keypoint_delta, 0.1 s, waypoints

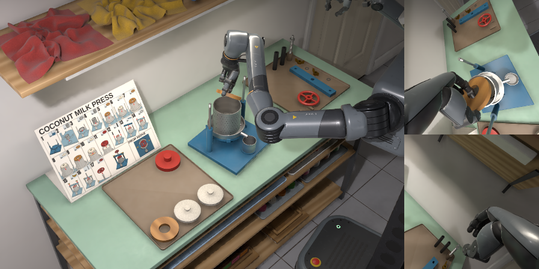R 537 1074 1813, -28 94 20, -76 -34 56, 27, tips 17 25 123, 25 68 124, 6 68 125, -13 40 66. L 85 1185 1425, -34 83 -44, -23 -53 -82, 14, tips 17 -24 123, 25 -65 125, 6 -44 65, -14 -42 57. Base. Camera 2236, 0 70 71, 100 0 0

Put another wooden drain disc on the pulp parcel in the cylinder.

R501499499503502498497499503t500499500i500500500r500500500 L500509505499506512493491490t501490498i499509497m500499499r500500500 B500500500
